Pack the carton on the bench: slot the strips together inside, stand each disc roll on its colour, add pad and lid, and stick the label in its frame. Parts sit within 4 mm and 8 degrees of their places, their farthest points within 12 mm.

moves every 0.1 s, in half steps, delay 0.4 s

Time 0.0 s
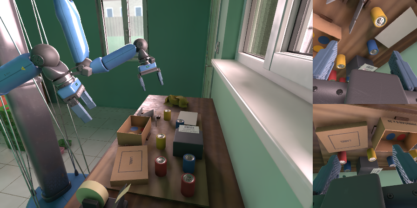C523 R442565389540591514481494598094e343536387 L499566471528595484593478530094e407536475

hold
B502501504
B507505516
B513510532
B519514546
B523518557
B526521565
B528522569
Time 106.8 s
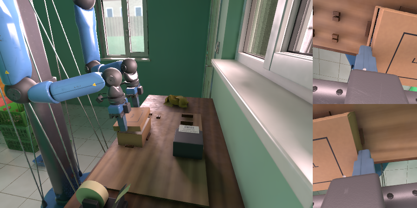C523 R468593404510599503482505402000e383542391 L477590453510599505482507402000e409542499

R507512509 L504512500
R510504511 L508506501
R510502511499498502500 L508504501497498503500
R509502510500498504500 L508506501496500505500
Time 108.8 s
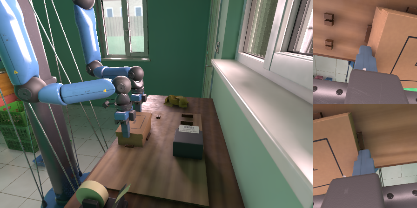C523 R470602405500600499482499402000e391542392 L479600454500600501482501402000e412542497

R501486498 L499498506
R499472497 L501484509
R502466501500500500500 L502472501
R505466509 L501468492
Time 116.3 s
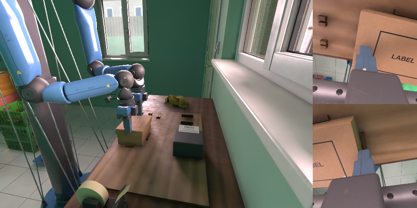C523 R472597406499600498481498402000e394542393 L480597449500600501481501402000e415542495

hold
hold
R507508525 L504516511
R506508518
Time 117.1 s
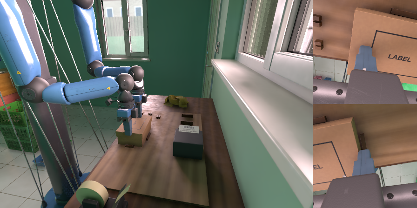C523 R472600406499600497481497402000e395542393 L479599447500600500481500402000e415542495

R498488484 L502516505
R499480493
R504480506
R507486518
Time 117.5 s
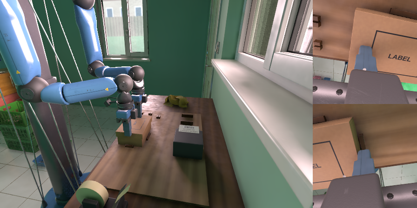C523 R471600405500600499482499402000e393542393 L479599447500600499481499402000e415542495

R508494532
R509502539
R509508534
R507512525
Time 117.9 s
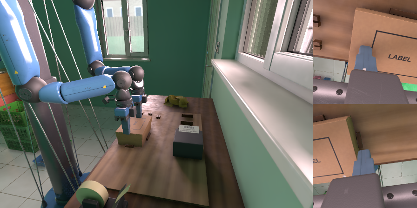C523 R471596404500600500481500402000e392542393 L479599447500600500482500402000e416542494

R505516513
R505520504
R504518500
R503514499
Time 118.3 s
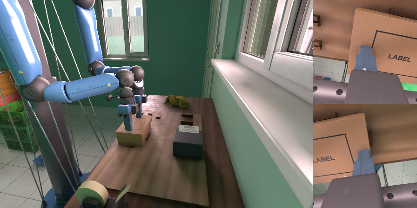C523 R472596411500600500481500402000e395542393 L479599446500600500481500402000e416542494

hold
hold
R503510499 L502510505
R502502501 L502504505
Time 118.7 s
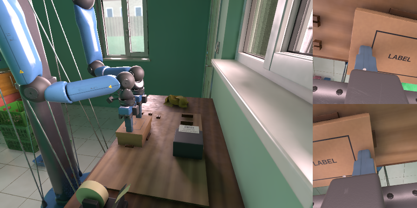C523 R472599412500600500481500402000e395542393 L479599446500600500482500402000e416542494

R502488501 L502490505
R502474501 L502474505
R502460501 L501460503
R498456499 L499456502
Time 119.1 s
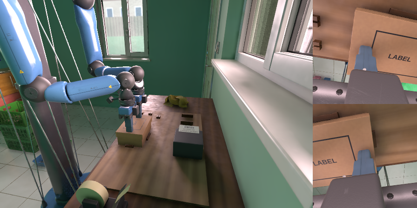C523 R472599412500600500481500402000e395542394 L479599446500600500482500402000e416542494

R498466499 L497466501
R498480499 L498480499
L501492498
hold
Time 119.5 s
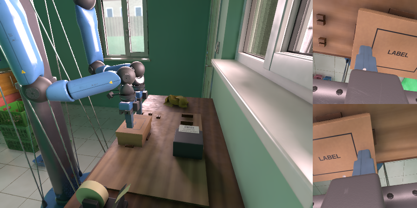C523 R473594412500600500481500402000e396542394 L480594447500600500482500402000e416542494

hold
R500500500
B499500499
B497500494
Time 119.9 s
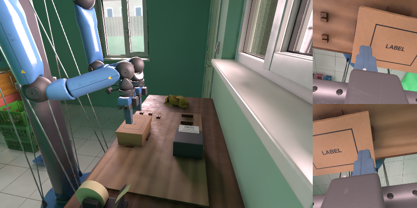C523 R473589412500600500481500402000e396542394 L480589447500600500482500402000e416542494

B492501483
B487503471
B482504459
B478505449
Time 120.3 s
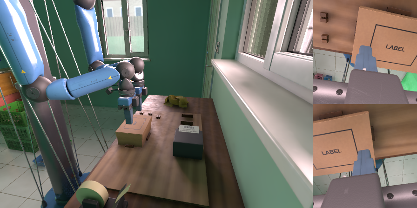C523 R473589412500600500481500402000e396542394 L480589447500600500481500402000e416542494

B473506441
B470507434
B469508428
B468509425
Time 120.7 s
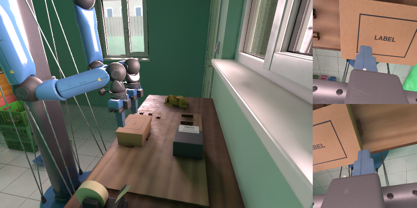C523 R463589405500600500471500404000e387542395 L474589439500600500472500404000e415542493

B467509424
L501500503 B467509424
B469509427
B471508432
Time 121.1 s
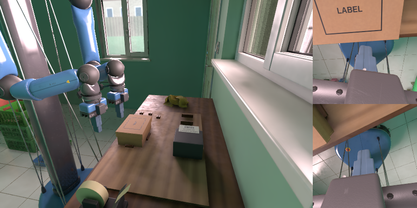C523 R440589395500600500452500412000e364542400 L457589427500600500452500412000e411542491

B474506439
B477505447
B481504457
B486503467
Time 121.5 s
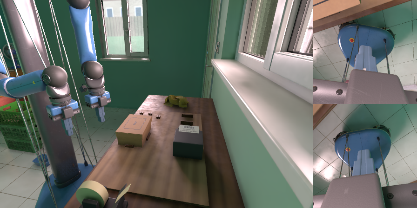C523 R413589390500600500434500425000e340542413 L437589417500600500434500425000e407542490

B491502479
B496501491
hold
hold
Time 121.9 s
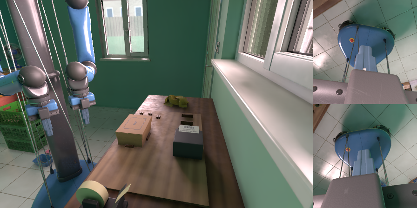C523 R395589391500600500423500436000e325542424 L423589413500600500423500436000e404542490

R514496497503492499500 L513496499496496498510
R530490500503480497500 L530492502490492498511
R556482502504466495500 L553486508482488497500
R577476503505452493500 L577478509474482495508
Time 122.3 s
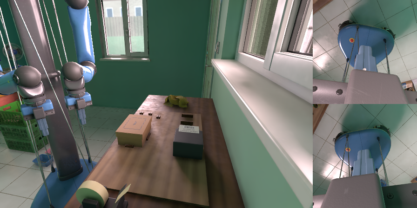C523 R392589391500600500421500438000e322542428 L421589413500600500422500438000e403542490

R594468503508442492500 L595474508467478497500
R601462504508438491500 L603474507465476496506
R602454507508436491500 L603472507464476498500
R596450509507436488500 L603470507463476499500
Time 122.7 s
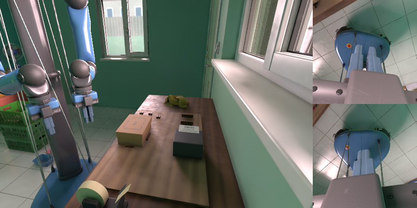C523 R399587390502600502431503427000e328541425 L427587413502600493425497434011e403542492

R590446513506438487500 L603468509463476499500
R587442516506440487500 L602468511462478501500
R583436518506440485500 L602468511462478503500
R580434521506440485500 L605468510463478504503
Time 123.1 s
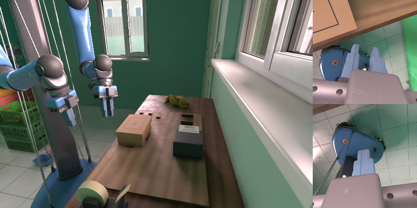C523 R423577392505599511477512403000e346537418 L452580415507593465439476424022e401542498

R577432524504442485500 L605468510463480506500
R574428525504442485500 L603468509462482508500
R569424527505442483500 L602466511462484508500
R565420530503442482500 L601464513461484509500
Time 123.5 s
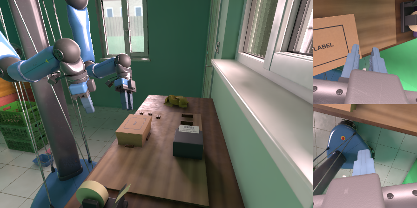C523 R442564395509598519525516404000e363528412 L474573417513580442453453425022e402542496

R560416532503442482500 L601464513460484511500
R555414534503444482500 L601466513460486511500
R549420532503448482500 L603466514460488511500
R542428529504454485500 L602464516460490513500
